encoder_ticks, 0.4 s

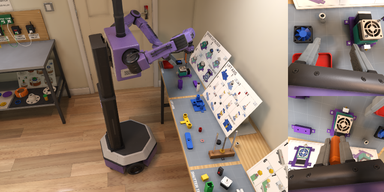R joints 111 8 60 76 94 85 -159, 542 -4 159, 0 0 -100, -21 98 0, 20. L joints 95 53 57 126 13 54 66, 498 125 70, 62 -27 -73, -40 -92 0, 70. Torso joints 755. Base. Camera -204 -1418 1119, 20 74 -64, 95 -30 -5
3312,2139,2734,2910,3114,3011,240,20,3133,2655,2694,3483,2192,2662,2796,70,755,0,0,2048

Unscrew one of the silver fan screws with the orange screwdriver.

3327,2134,2720,2911,3136,3006,927,0,3135,2656,2694,3484,2194,2662,2794,70,754,0,0,2048
